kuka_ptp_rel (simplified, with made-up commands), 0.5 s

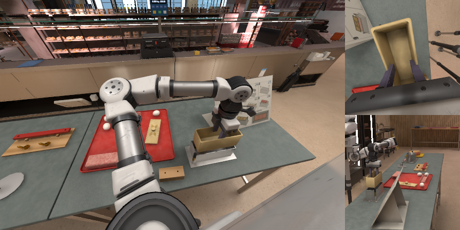R joints -7 107 79 120 70 90 -14, 462 -334 1028, 0 -1 -100, -98 19 0, 41. Torso joints 642. Base. Camera 247 -31 1438, 67 -27 -69, -37 -93 0

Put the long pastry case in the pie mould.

PTP_REL {A1 0.06, A2 -1.64, A3 3.18, A4 1.58, A5 3.02, A6 -2.24, A7 -0.68}
GRIP(41.6)
